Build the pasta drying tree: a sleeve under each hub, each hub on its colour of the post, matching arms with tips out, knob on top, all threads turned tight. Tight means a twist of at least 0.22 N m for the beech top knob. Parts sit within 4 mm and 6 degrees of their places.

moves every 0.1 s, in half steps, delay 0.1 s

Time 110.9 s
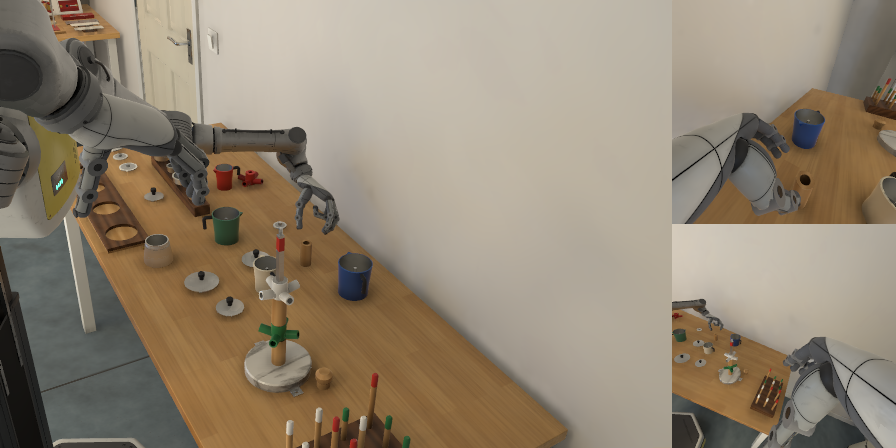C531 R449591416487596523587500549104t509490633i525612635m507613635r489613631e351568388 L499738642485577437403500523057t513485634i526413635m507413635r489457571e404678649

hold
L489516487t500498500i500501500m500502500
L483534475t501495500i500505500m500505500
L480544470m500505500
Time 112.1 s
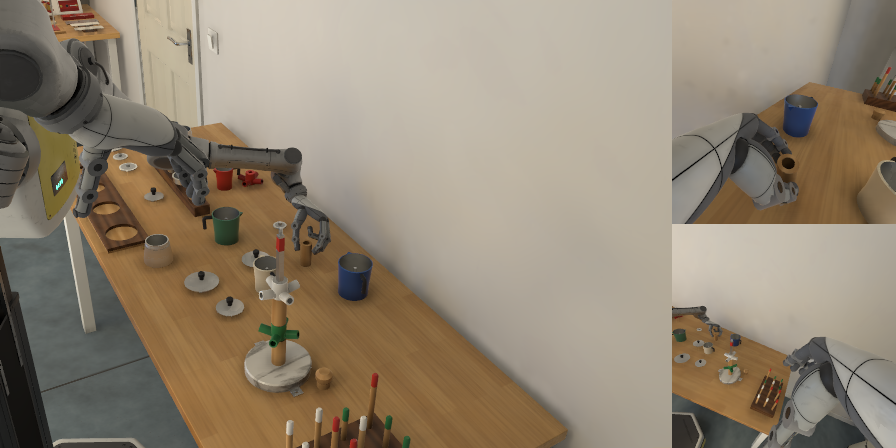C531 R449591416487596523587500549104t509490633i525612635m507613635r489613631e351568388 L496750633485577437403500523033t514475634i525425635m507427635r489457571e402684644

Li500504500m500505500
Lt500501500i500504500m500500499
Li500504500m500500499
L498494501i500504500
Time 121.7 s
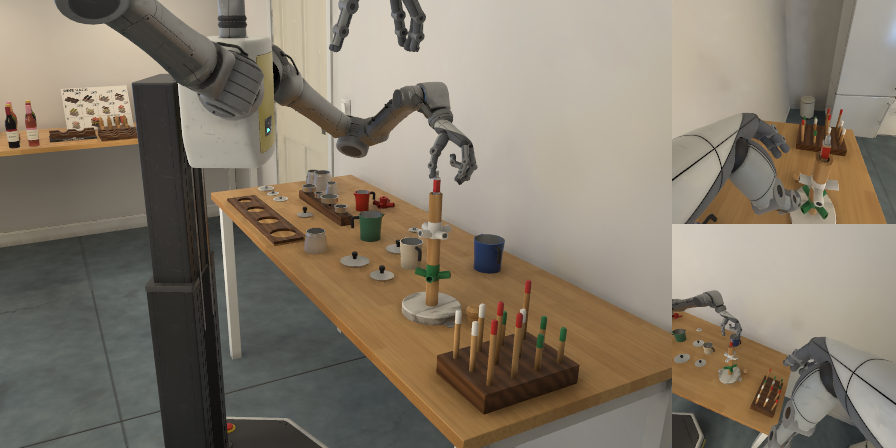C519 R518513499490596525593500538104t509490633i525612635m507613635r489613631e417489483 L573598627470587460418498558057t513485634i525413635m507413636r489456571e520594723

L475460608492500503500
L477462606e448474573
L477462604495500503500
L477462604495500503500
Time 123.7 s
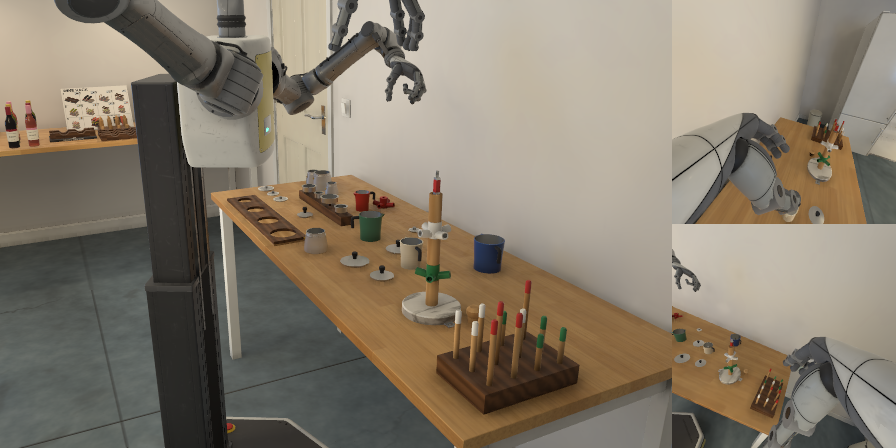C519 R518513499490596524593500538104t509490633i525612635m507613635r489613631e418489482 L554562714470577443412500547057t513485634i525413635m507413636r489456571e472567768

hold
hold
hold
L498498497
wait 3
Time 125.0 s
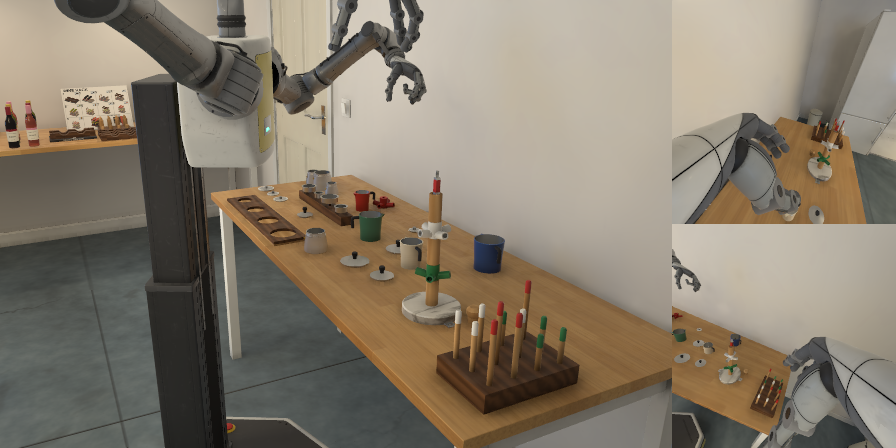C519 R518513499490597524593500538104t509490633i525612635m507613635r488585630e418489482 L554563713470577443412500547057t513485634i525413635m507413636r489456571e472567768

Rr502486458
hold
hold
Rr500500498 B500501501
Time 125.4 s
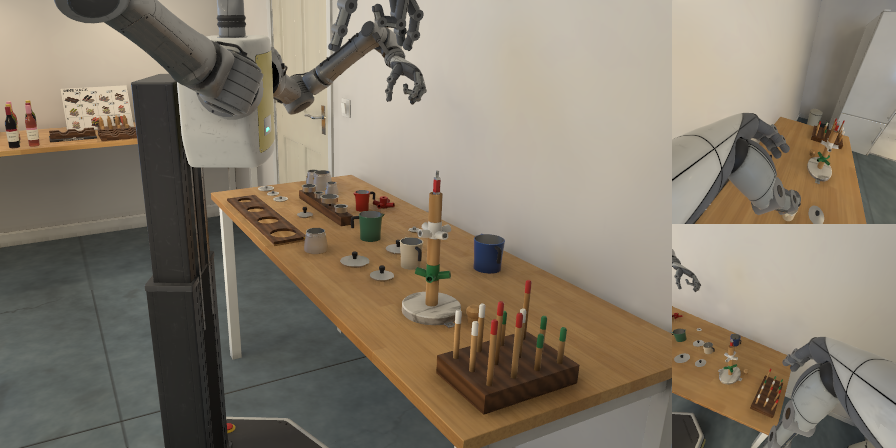C519 R518513499490597524593500538104t509490633i526612635m507613635r489544573e418489482 L554563713470577443412500547057t513485634i525413635m507413636r489456571e472567768

B499504506
B498510517
B497518530
B496526542
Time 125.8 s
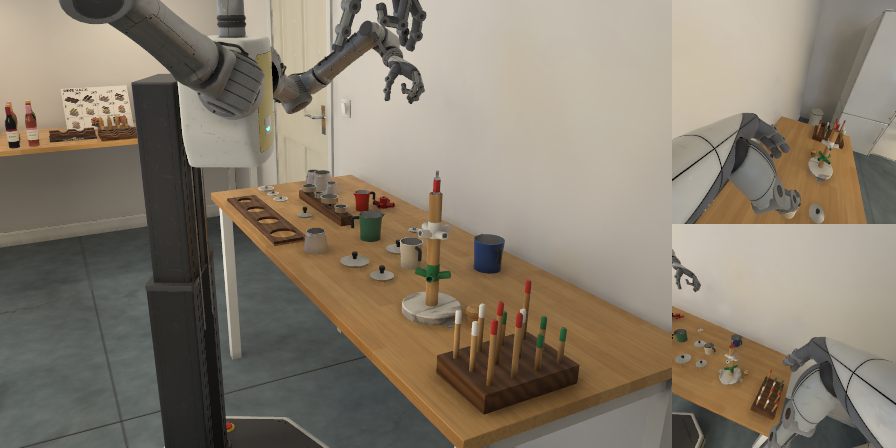C519 R520513501490596524592500540104t509490633i526612635m507613635r489544571e420489484 L552562716471577443411499545057t513485634i525413635m507413636r489456571e469567770

B495533552
B493539562
B492543570
B491546576
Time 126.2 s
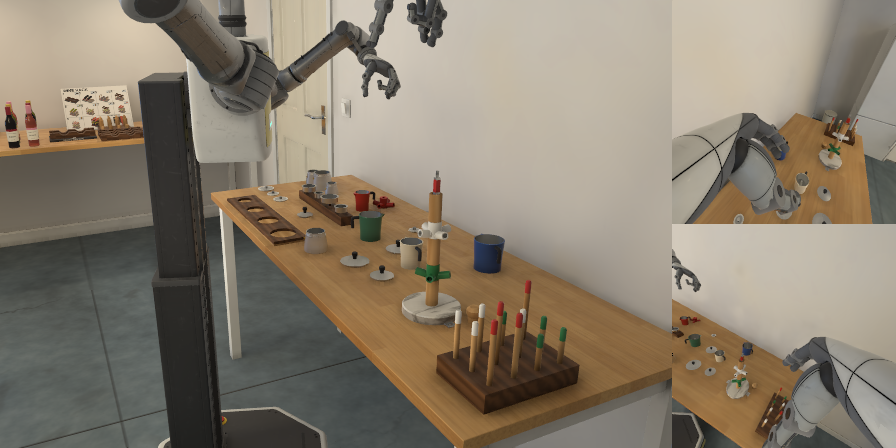C519 R534513529486596522585500552104t509490633i526612635m507613635r489544571e438489496 L535563746479577439405499532057t513485634i525413635m507413636r489456571e445567787

B490548580
B490550582
B490549582
B490548579
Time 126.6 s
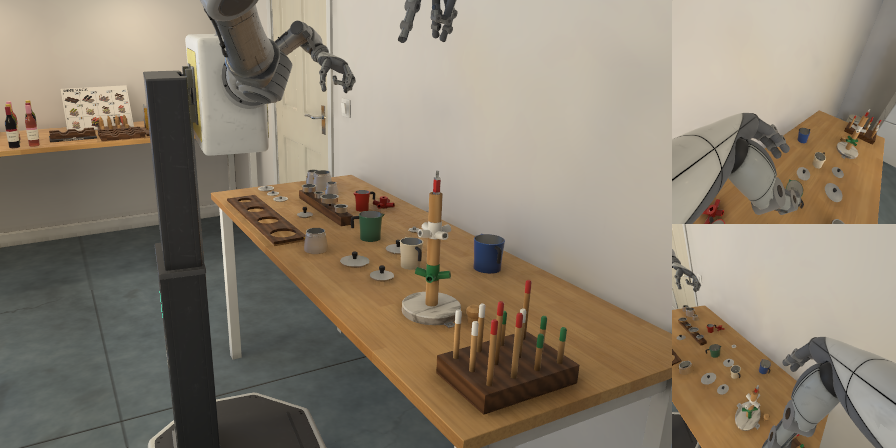C519 R548513573481596519571500570104t509490633i526612635m507613635r489544571e461489520 L501562785493577436400500510057t513485634i525413635m507413636r489456571e403567805

B491545574
B492541567
B494535558
B495529549
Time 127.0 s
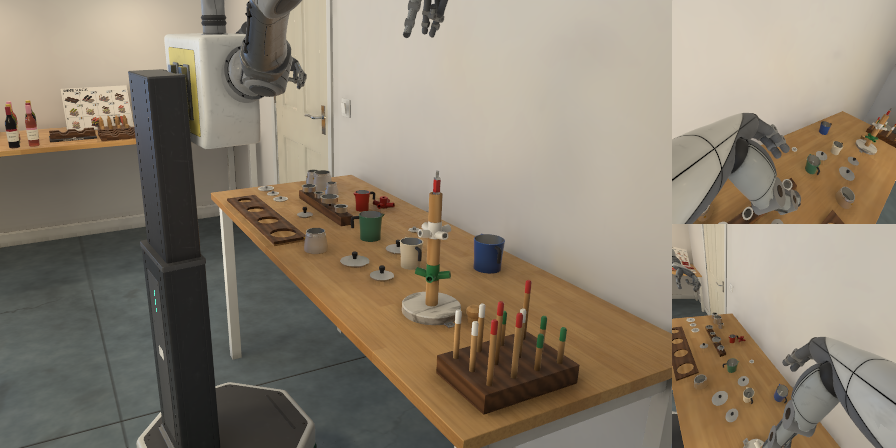C519 R551512619478597514555500584104t509490633i526612635m507613635r489544571e479489547 L460563815507576436401500488057t513485634i525413635m507413636r489456571e361567813

B496522537
B497515525
B499508512
B502504508
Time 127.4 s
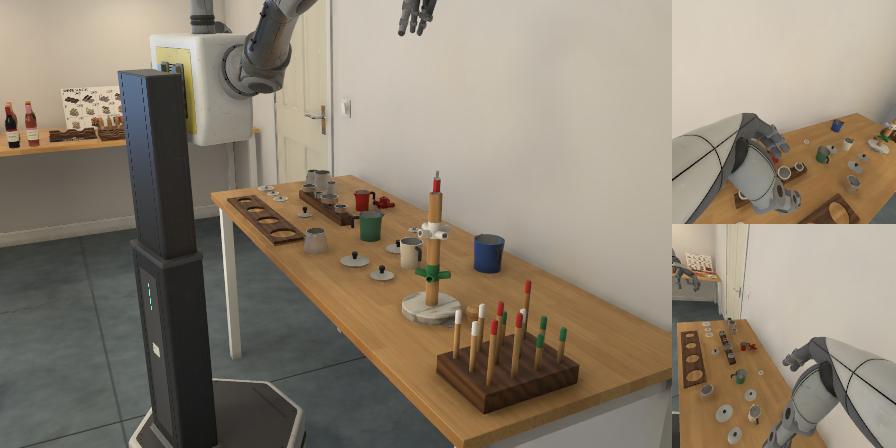C519 R549513641477597511545500589104t509490633i526612635m507613635r489544571e485489562 L436563826515577437403500477057t513485634i525413635m507413636r489456571e339567813

B505507514
B509513526
B513521539
B517527550
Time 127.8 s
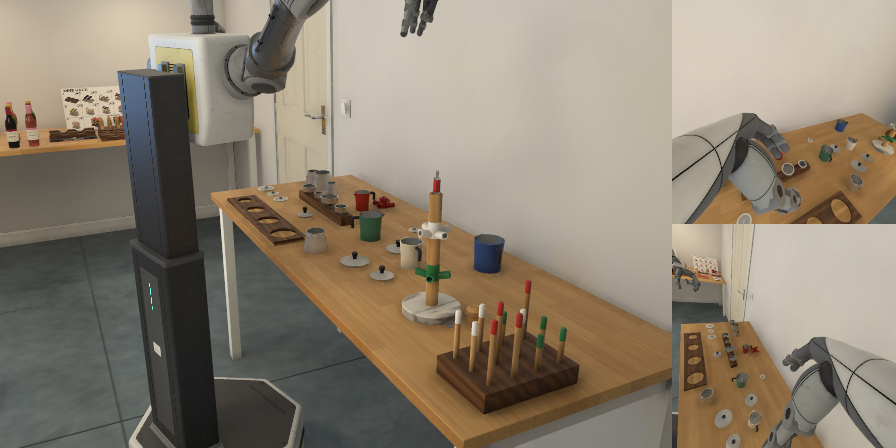C519 R552513649476596511541500591104t509490633i526612635m507613635r489544571e490489570 L430562829517577439404499473057t513485634i525413635m507413636r489456571e332567814

B520532560
B522536568
B523539574
B524542579
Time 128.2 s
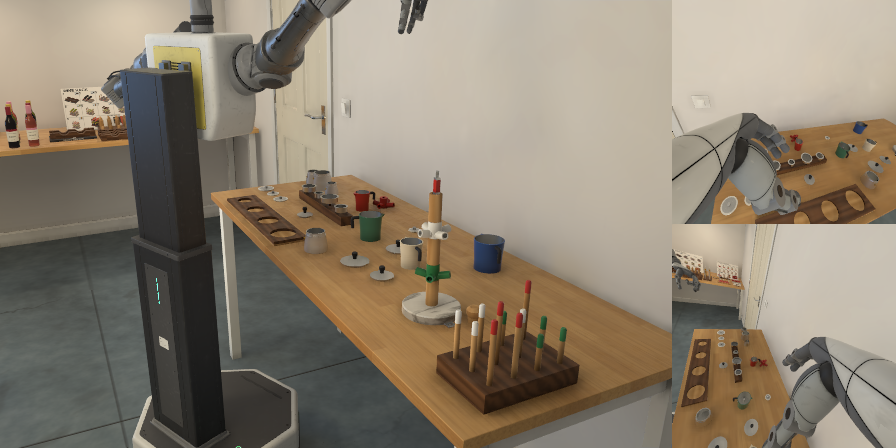C519 R551513690475596506525500597104t509490633i526612635m507613635r489544571e504489599 L402563847527577442410499457057t513485634i525413635m507413636r489456571e308567814

B525543581
B525543582
B524542579
B523540575
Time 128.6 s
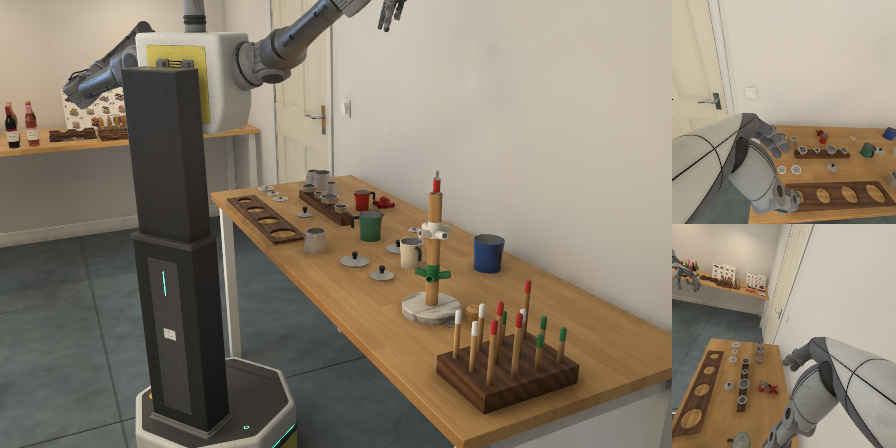C519 R541513742474596501503500600104t509490633i526612635m507613635r489544571e515489643 L359562861539577450422500438057t513485634i525413635m507413636r489456571e276567808

L498498494 B522537569
B519532562
B516527553
B513521542
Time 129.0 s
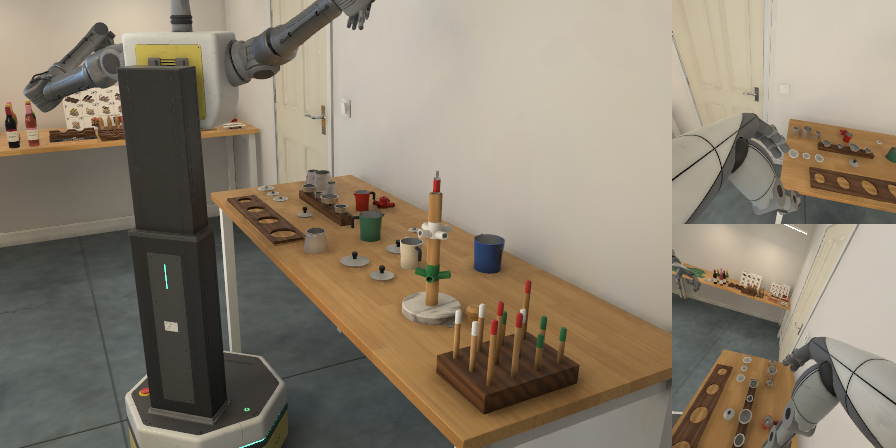C519 R521513785474597495482500598104t509490633i526612635m507613635r489544571e516489683 L319563865549577458436500423057t513485634i525413635m507413636r489456571e249567796

B510515529
B506508516
hold
hold
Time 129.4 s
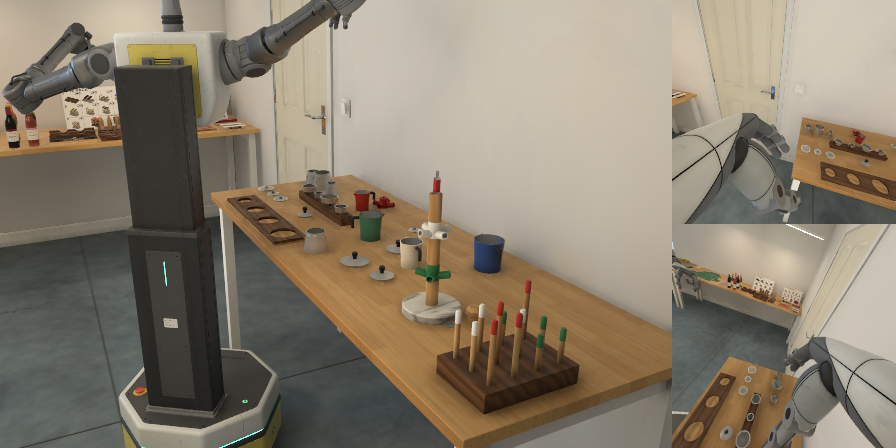C519 R509512803475597493474500596104t509490633i526612635m507613635r489544571e514489701 L301563864553577463443500418057t513485634i525413635m507413636r489456571e238567789

hold
hold
hold
hold
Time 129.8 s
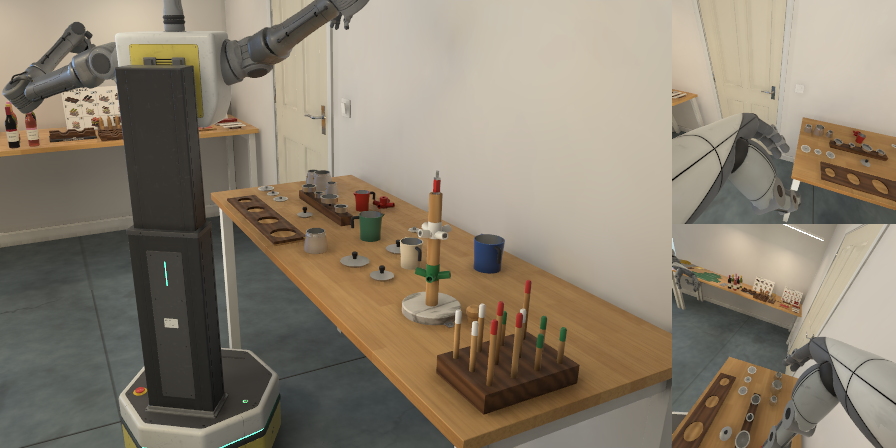C519 R510513802475596493473500596104t509490633i526612635m507613635r489544571e515489701 L302562864552577463443500418057t513485634i525413635m507413636r489456571e238567789

R504520507493502497500t501505501i500496501m500497500
R515544512487504494500t501508501i500493501m500493500
R525572519484504494500t502511500i500491500m500491500
R531592525487502494500t502510500i500490500m500490500
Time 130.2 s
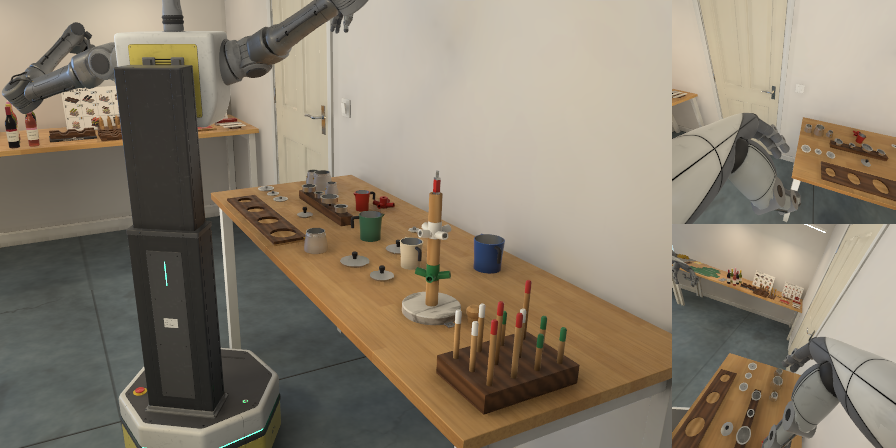C519 R511517804476597489475505597098t509495634i526608636m506609635r489544571e516489703 L301563864553577463443500418057t513485634i525413635m507413636r489456571e238567789

R535604527492500496500t502510500i500490499m500490500
R534604526495500496500t502509500i500490500m500489500
R533602524495502496500t502510500i500490500m500489500
R532602522t501504500i500495500m500494500
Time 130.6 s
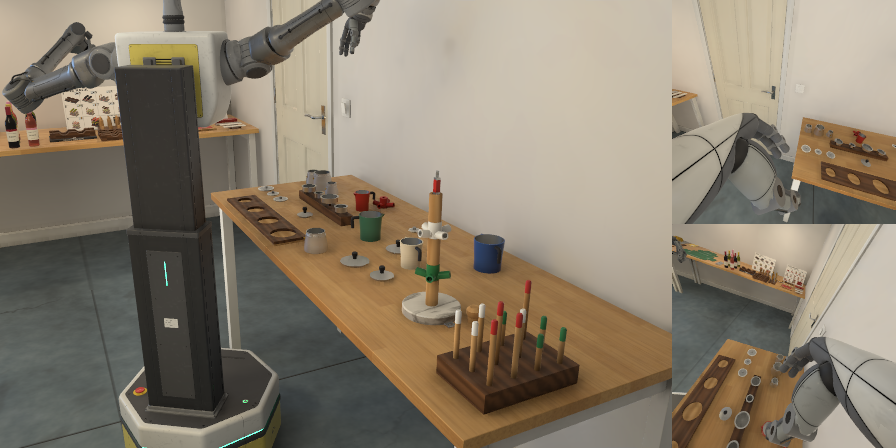C519 R518537810479596482476513596072t512508634i526594635m506596635r489544571e520490710 L302563864552577463443500418057t513485634i525413635m507413636r489456571e238567789

R533602521498500497500t501504500i500495500m500495500
R535604520t500503500i500498500m500498500
R535604520501500497500t501518498i499491499m500491498r500500498
R535604520501500497500t500501500i500499500m500498500r500500501
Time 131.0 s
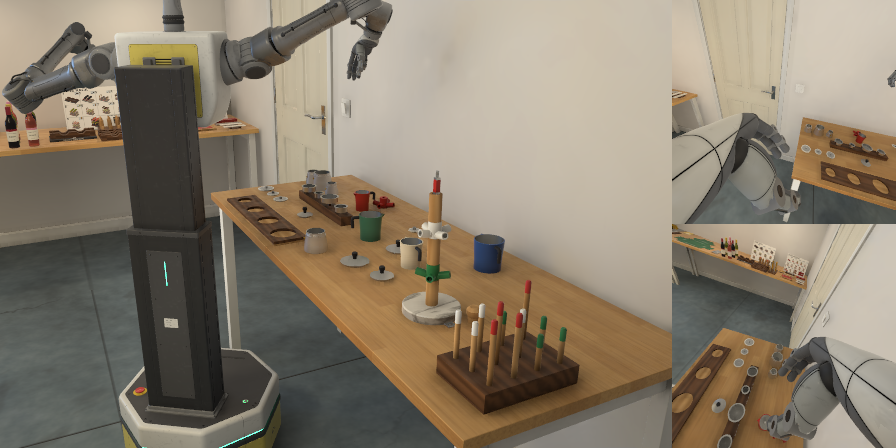C519 R525558815480596479476516596058t513514634i526587636m506588635r489544571e525494718 L302563864553577463443500418057t513485634i525413635m507413636r489456571e238567789

R535604520r500500501
R532604520501500497500
R534604518
R533604517
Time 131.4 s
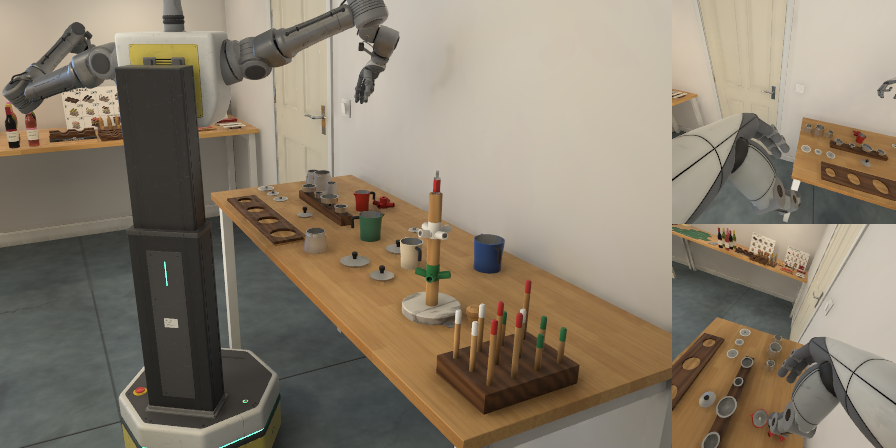C519 R532580820481596479476517596054t513516634i526586636m506586635r489544572e530500726 L302563864553577463443500418057t513485634i525413635m507413636r489456571e238567789

R535604517503500498500
R534604516
R534604516503498498500
R533604514503498498500
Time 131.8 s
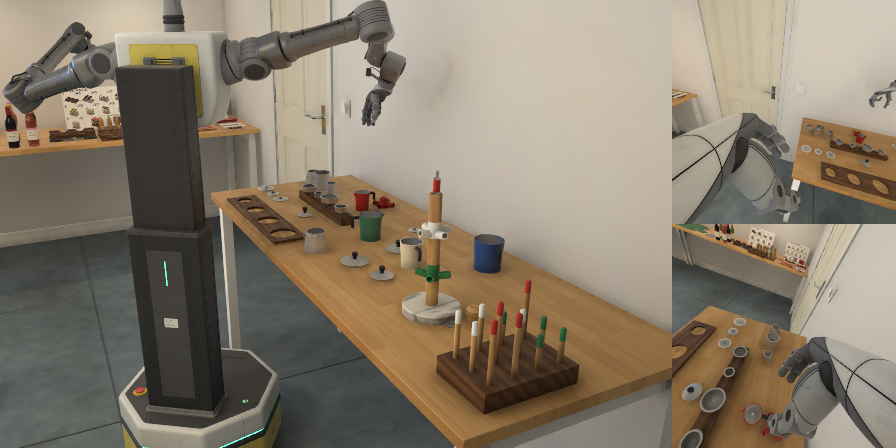C519 R539602824481596479476516596055t513515634i526586636m506586635r489544572e535511735 L302563864553577463443500418057t513485634i525413635m507413636r489456571e238567789

R533604514505498497500
R532606512506498498500
R532606512
R532606512506498498500e505584544
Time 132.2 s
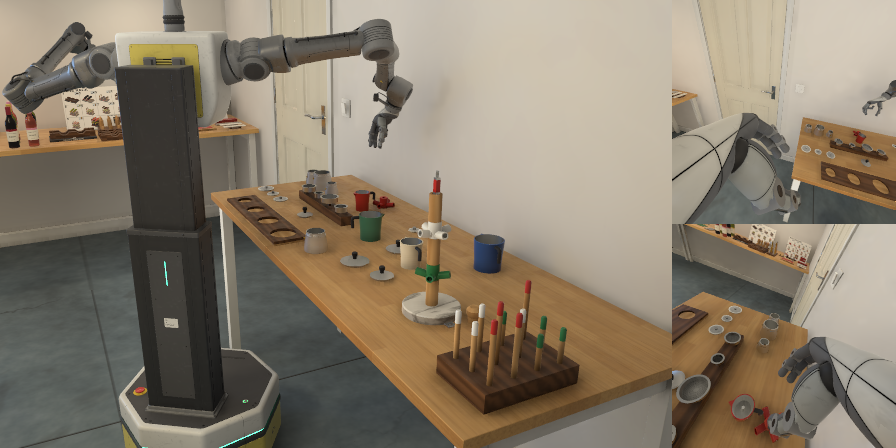C519 R546624827482596481474514596055t513515634i526586636m506586635r489544572e538525744 L302563864553577463443500418057t513485634i525413635m507413636r489456571e238567789

R531604511509498499500e500586543
R530602509510498501500e494590538
R525596505510496501500e490592535
R519582504512496499500
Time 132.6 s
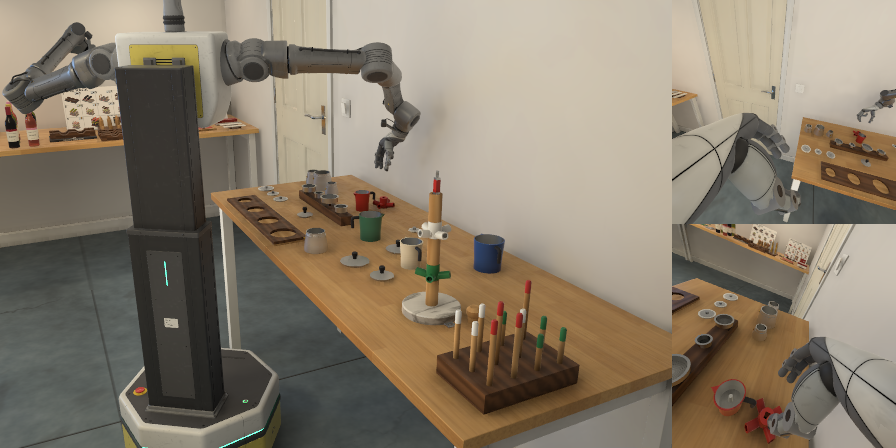C519 R552646830481597485473509596055t513515634i526586636m506586635r489544572e538543753 L302563864552577463443500418057t513485634i525413635m507413636r489456571e238567789

R513562501513496501500
R505538497512498499500
R502516496
hold
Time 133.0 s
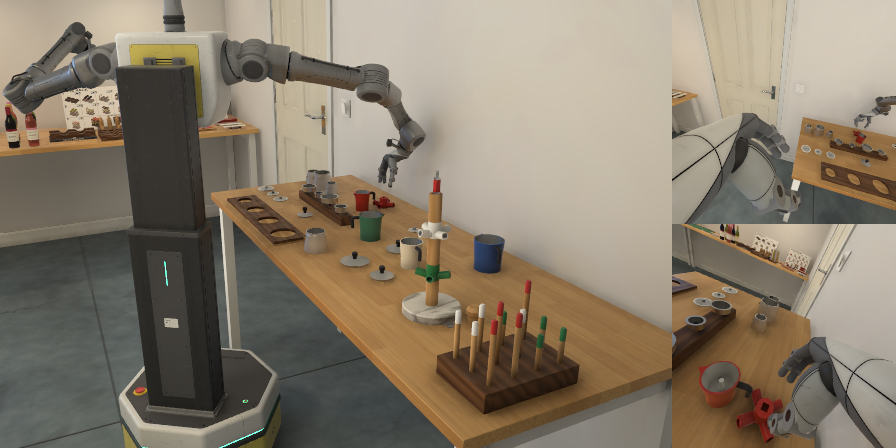C519 R555660831480598493470501595055t513515634i526586636m506586635r489544572e536557756 L302563864552577463443500418057t513485634i525413635m507413636r489456571e238567789

hold
hold
hold
R499498498501500502500
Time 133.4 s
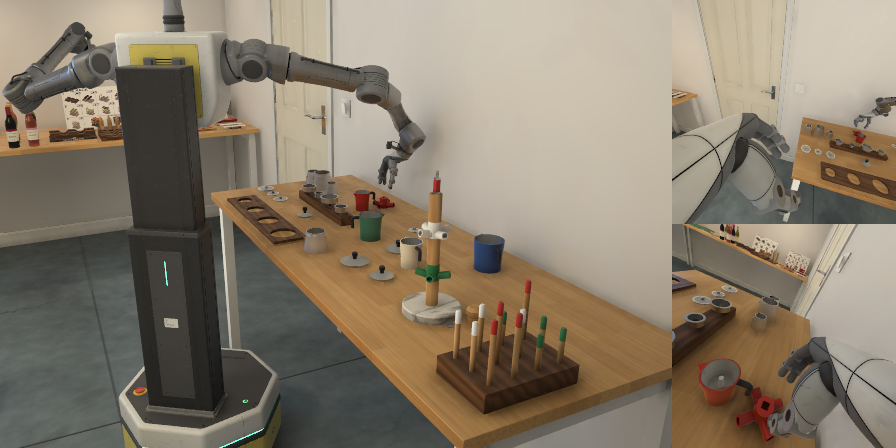C519 R555660831481598493470500595055t513515634i526586636m506586635r489544572e536558756 L302563864552577463443500418057t513485634i525413635m507413636r489456571e238567789

hold
hold
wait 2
R497498499
R497496499
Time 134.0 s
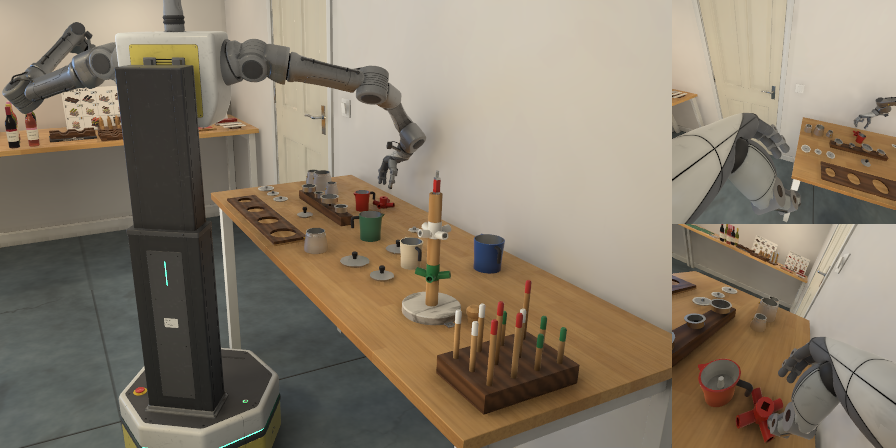C519 R555660831480598494470500595055t513515634i526586636m506586635r489544572e536558756 L302563864552577463443500418057t513485634i525413635m507413636r489456571e238567789

hold
hold
hold
R497522495t501504500i500496500m500497500
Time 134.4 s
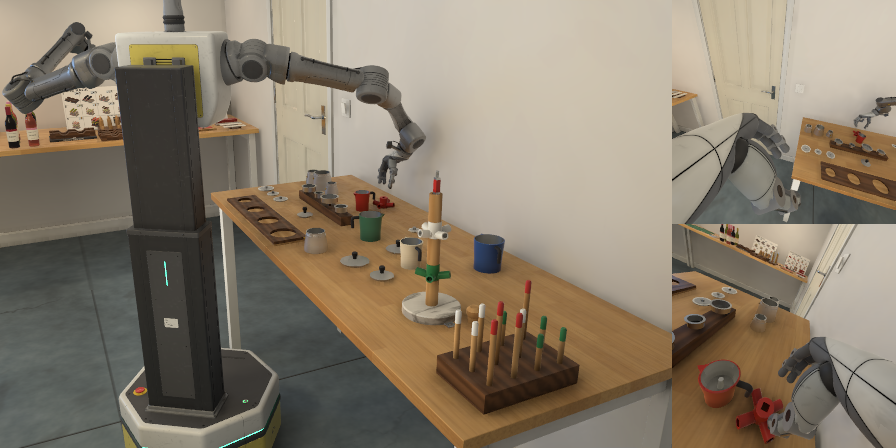C519 R555660831480598494470500595055t513515634i526586636m506586635r489544572e536558756 L302563864552577463443500418057t513485634i525413635m507413636r489456571e238567789

R496544493t501505500i500495500m500495500
R493556493499498498500t501505500i500495500
R494550494t501504500i500494500m500495500
R493544497t501504500i500494500m500495500
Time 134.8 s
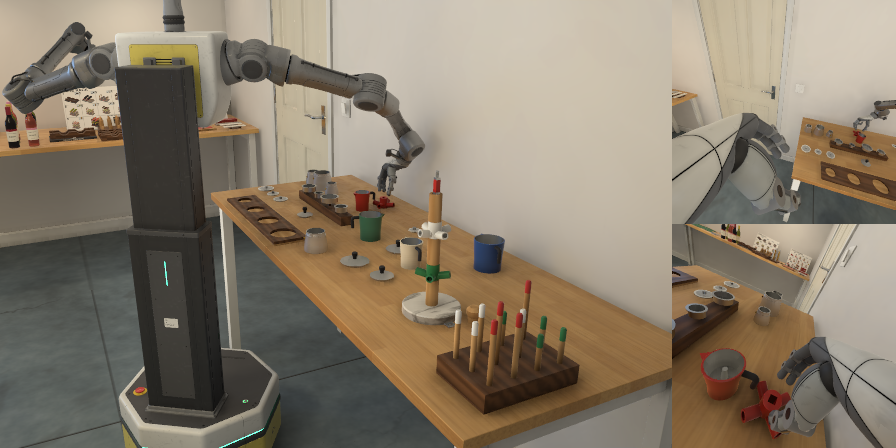C519 R554669830480598493469500595045t514520634i526581636m506581635r489544572e534564757 L302563864552577463443500418057t513485634i525413635m507413636r489456571e238567789

R493536497i500494500m500495500
R495522496t501503500i500494500m500495500
Rt501503500i500494500m500495500
Rt501504500i500494500m500495500
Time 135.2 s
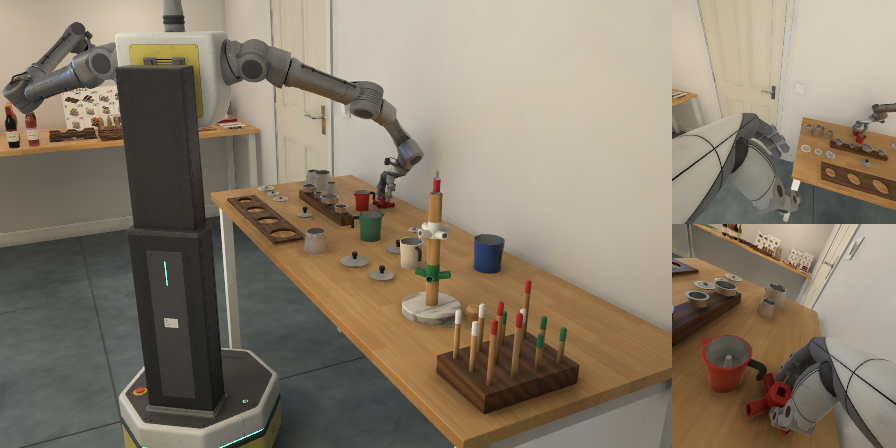C519 R553676830480598493469501595034t514524634i526573636m506575635r489544572e531571760 L302563864552577463443500418057t513485634i525413635m507413636r489456571e238567789

Ri500494500m500495500
R499498498t500499500i500499500m500495500
Rm500495500
R499494498m500495500
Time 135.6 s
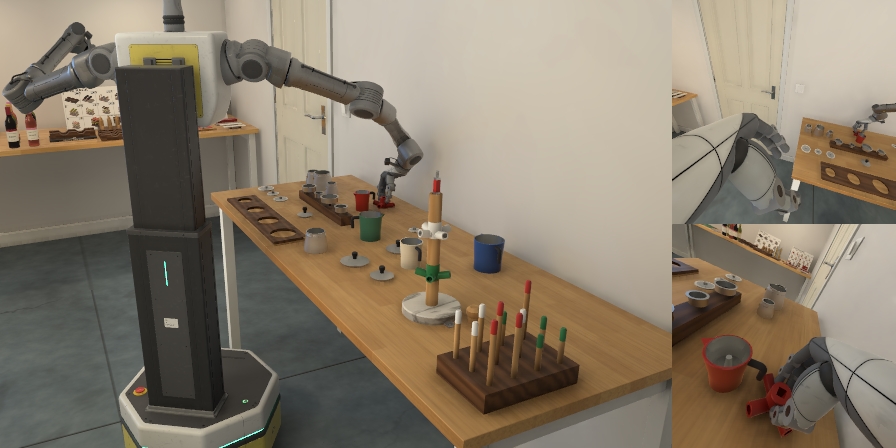C519 R553676830481598493469501595029t514524634i526569636m506569636r489544572e531571760 L302563864552577463443500418057t513485634i525413635m507413636r489456571e238567789

R499470498t500505499i500496499m500499499e510472493
R499442498502504499500t501514498i499492498m500496498r500500497e523442480
R501426494501518497500t502519496i499490497m500495497
R498430487501534497500t501516497i498491498r500500497
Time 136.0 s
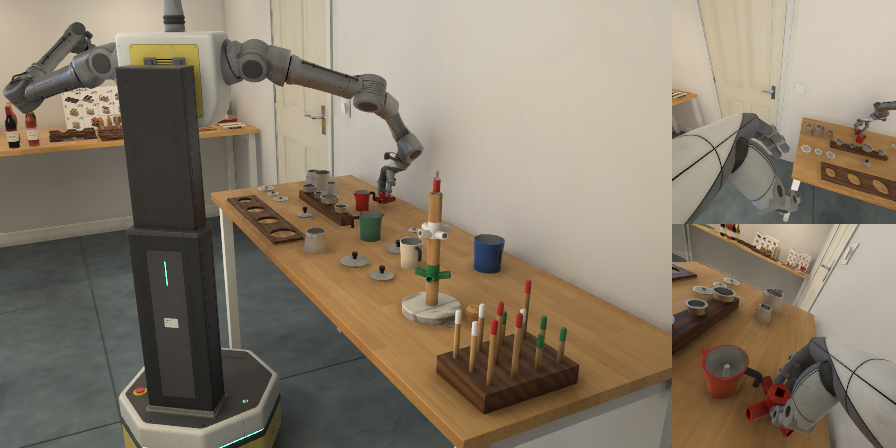C519 R554668830481598494472500596026t514526634i526568636m506567635r489544570e534565757 L302563864552577463443500418057t513485634i525413635m507413636r489456571e238567789

R501442473502548499500t501517496i498490497m500494497r500500497
R502454460503558501500t501519495i498489496m500493497r500500497
R505456442506562501500t502521494i498487496m500492497r500500497
R506454426508562502500t502521494i498488496r500500497
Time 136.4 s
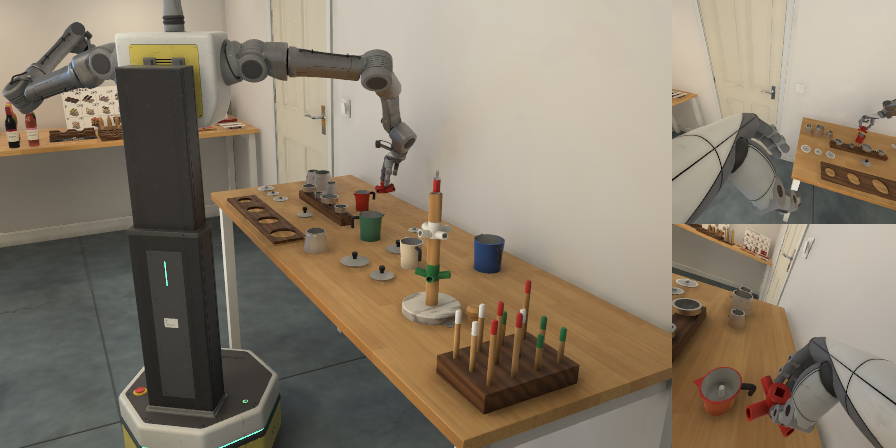C519 R554657824481598502507500600025t515526634i526568635m507567634r489544566e538546747 L302563864552577463443500418057t513485634i525413635m507413636r489456571e238567789

R510448407511564505500t502521494r500501497
R513446393512562507500t501520495r500501497
R513446381512558507500t501520495
R511444380514554507500t501520494r500501498
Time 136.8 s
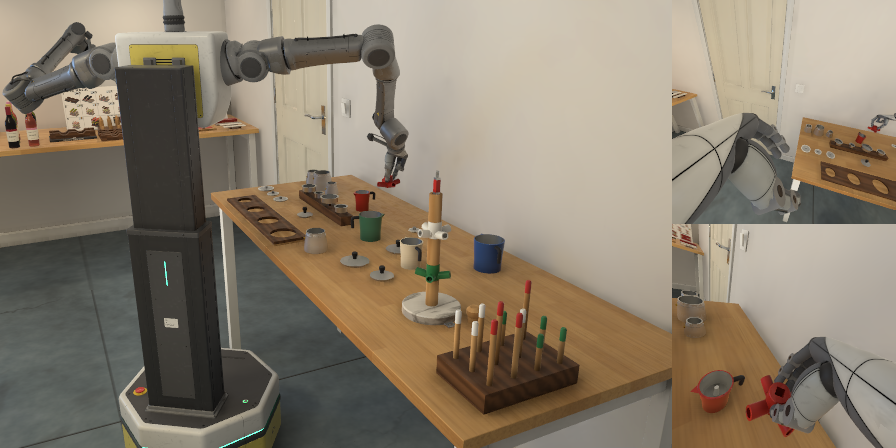C519 R557647805483597517550494586025t515527634i526568636m507567635r489545562e538528734 L302563864553577463443500418057t513485634i525413635m507413636r489456571e238567789

R509442376517552508500t501521494
R509442372518550509500t501521494r500501499
R510442366518548509500t501520494r500501499
R508442363517544511500t501520494
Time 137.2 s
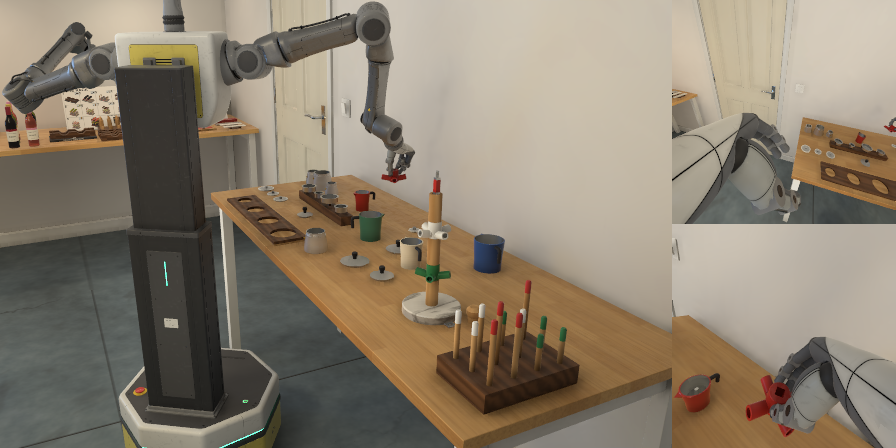C519 R559635780486593534579489561025t515527634i526568636m507567635r489546561e534510727 L302563864553577463443500418057t513485634i525413635m507413636r489456571e238567789

R508444363517542511500t501520494
R507446361519540511500t501521494
R507446361519538511500t501521495
R507446361517538511500t501520495
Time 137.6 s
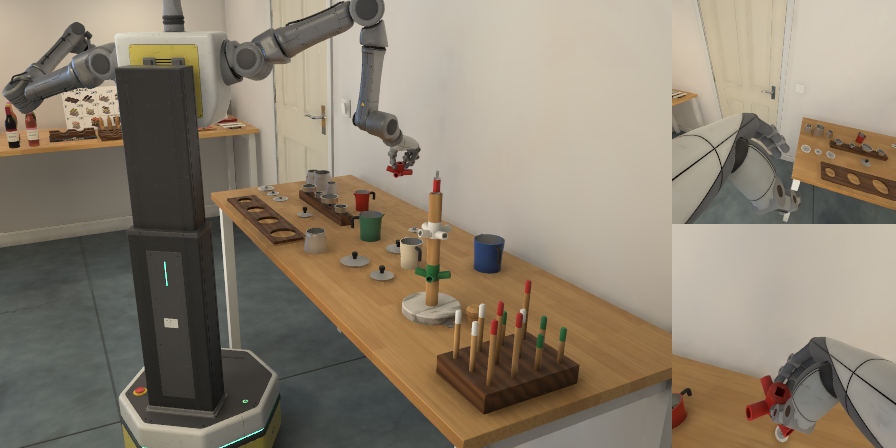C519 R561622753492587549594489533025t515527634i526568636m507567635r489546560e530500728 L302563864553577463443500418057t513485634i525413635m507413636r489456571e238567789

R504448361517536511500t501520494
R502448362517534511500t501521494m499493497
R499450361517532511500t501521494
R499450361517532511500t501521494
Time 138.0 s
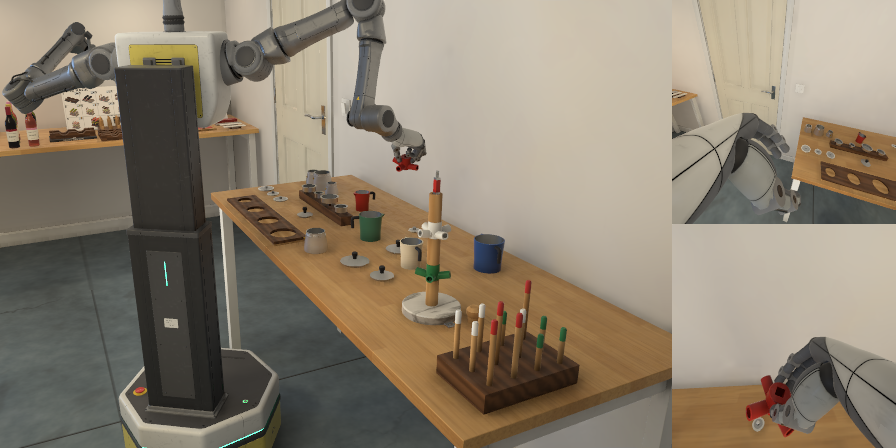C519 R562611726500580560600495507025t515527634i526568636m506567635r489546560e529497728 L302563864553577463443500418057t513485634i525413635m507413636r489456571e238567789

R498450360515532512500t501520494i498487496
R495450359515532512500t501520494
R494450360515532512500t501520494
R492450361515532512500t501521495
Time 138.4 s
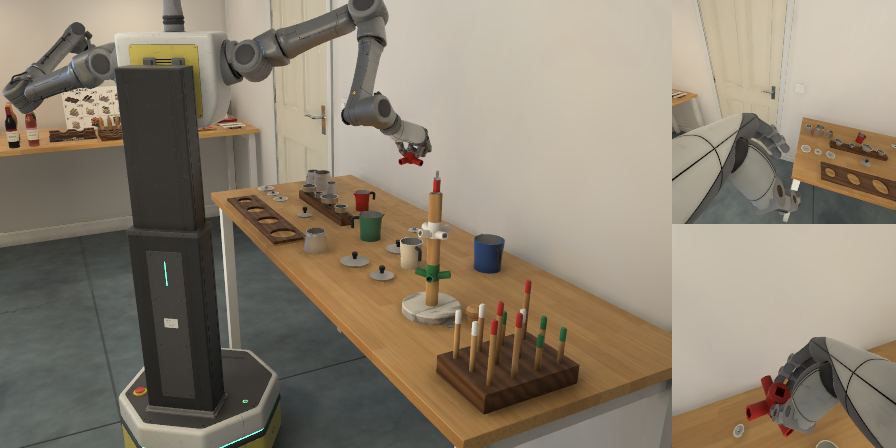C519 R562599698509573568599503484025t515527634i526568636m506566635r489546560e530502725 L302563864553577463443500418057t513485634i525413635m507413636r489456571e238567789

R492450361513532513500t501520495
R489450361513532513500t501520495
R486448363513532513500t501521495
R484450364510532512500t501521495
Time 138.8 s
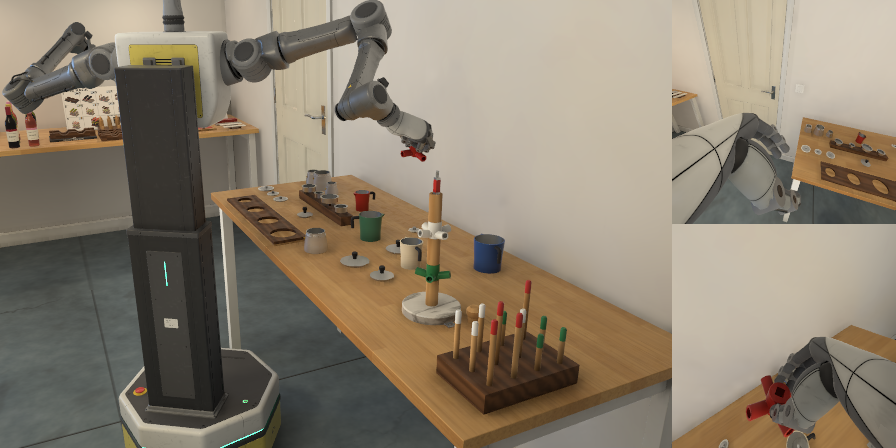C519 R561589670518567572592515463025t515527634i526568636m506566635r489546560e532510717 L302563864553577463443500418057t513485634i525413635m507413636r489456571e238567789

R484450364509532513500t501521494
R481450366507532514500t501521494e489552436
R478450366505534516500t501521494
R477452367501534516500t501521494
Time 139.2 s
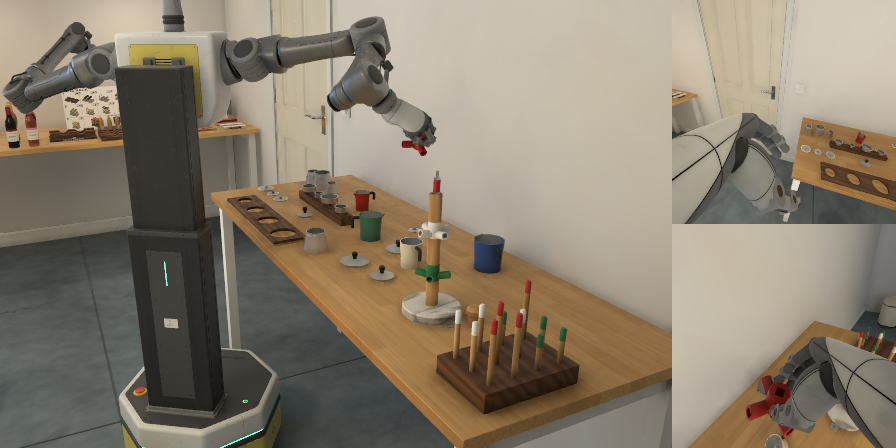C519 R559578642526565571579527446025t515527634i526568636m506566635r489546560e530521704 L302562864553577463443500418057t513485634i525413635m507413636r489456571e238567789

R473454365496536519500t501521494
R470456368490538521500t500521494
R470466378479540523500t500521494m500494498
R475478397464536526500t500521494e493498490
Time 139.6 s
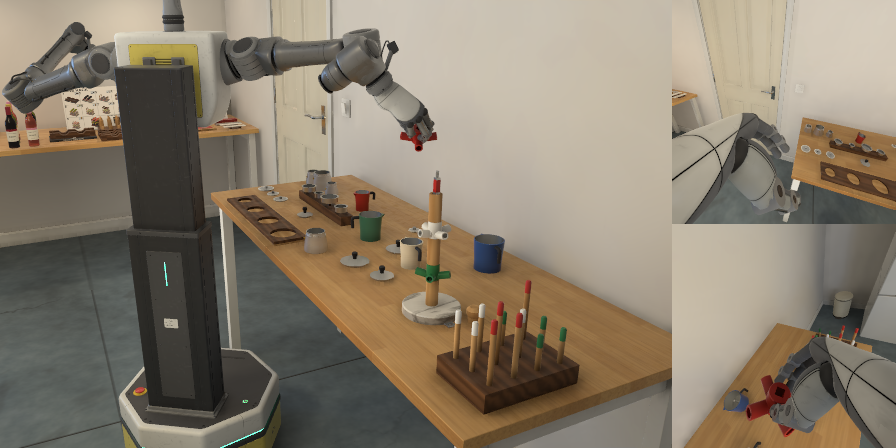C519 R554569614533572561559535427025t515527634i526568636m506567635r489546560e524527689 L302562864553577463443500418057t513485634i525413635m507413636r489456571e238567789

R492502433453528526500t500520494
R512524471446516524500t500520494
R526536500448504520500t500520494
R530538513454498518500t500520494
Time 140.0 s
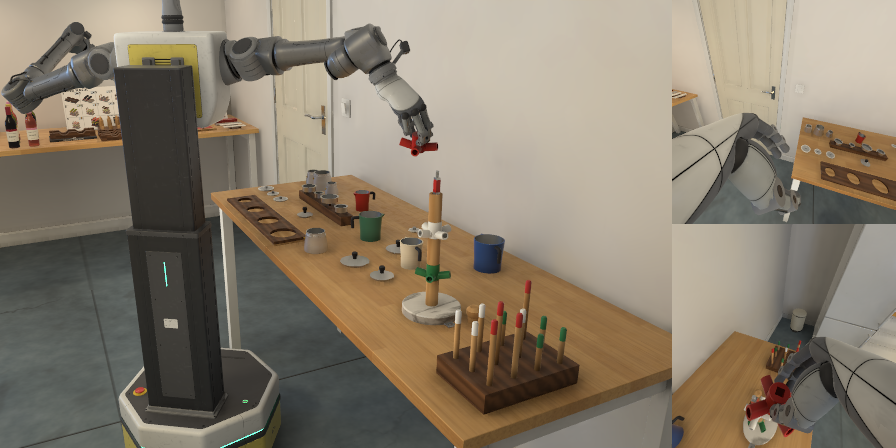C519 R553571601528591529541517410025t515527634i526569636m506567635r489546560e526525692 L302562864553577463443500418057t513485634i525413635m507413636r489456571e238567789

R527534516466496513500t500520494
R519526514477496508500t500520495
R510516508489496505500t500519495
Rt499516496i498488497m501495499
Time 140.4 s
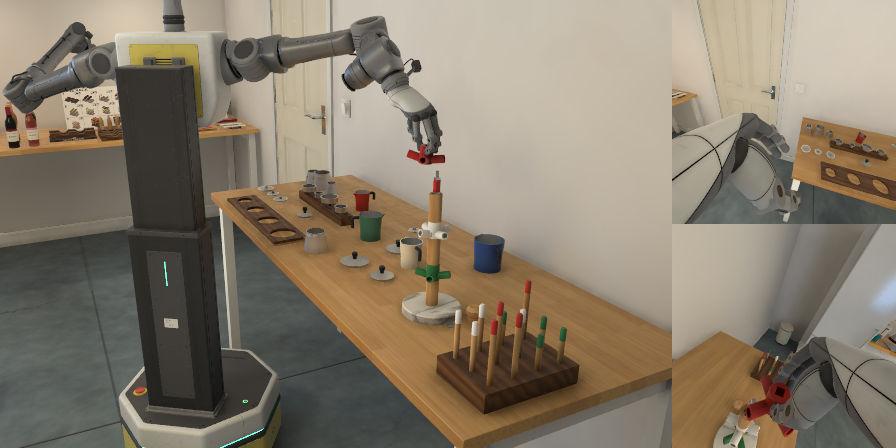C519 R558577603520597510542500409025t515527634i526569636m506567635r489546560e531519705 L302563864552577463443500418057t513485634i525413635m507413636r489456571e238567789

Rt499514497i498490497m501497499
Rt499514497
Rt499514496
Rt499515496
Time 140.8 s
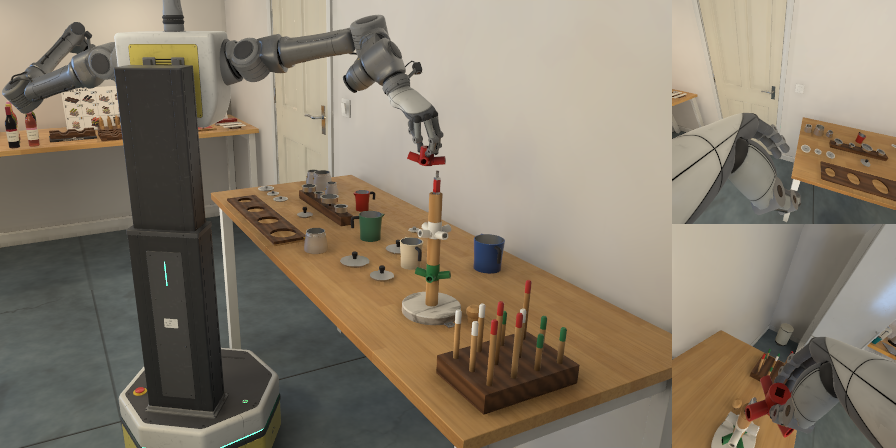C519 R558578603519598509543500410025t515526634i526568636m507567635r489546560e531519706 L302562864552577463443500418057t513485634i525413635m507413636r489456571e238567789

Rt499515496
Rt499515497
R504500502499502498500t499515497
R517506508497504492500t499515497
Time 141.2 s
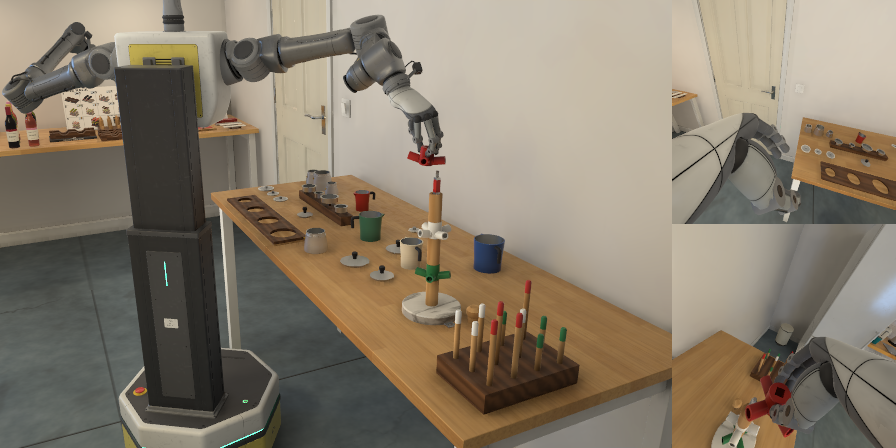C519 R558578603519598509543500410025t515526634i526568636m507567635r489546560e531519706 L302563864552577463443500418057t513485634i525413635m507413636r489456571e238567789

R526516514498506489500t499515497
R529526515498506489500t499515496
R522530512499506491500t499515496
R511534505498504494500t499515496
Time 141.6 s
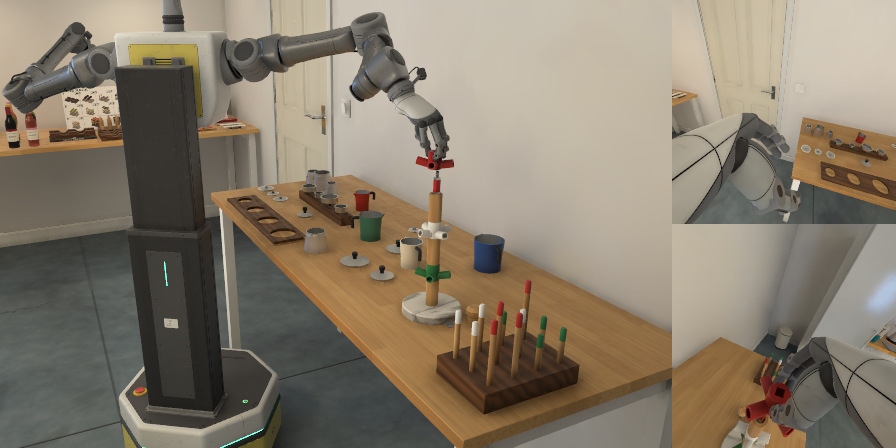C519 R564581605526596507539496408025t515526634i526568636m507567635r489546560e531518709 L302563864552577463443500418057t513485634i525413635m507413636r489456571e238567789

R502534499t499515497
R499530498t499515497
R499518498t499515497
R499508498t499515496
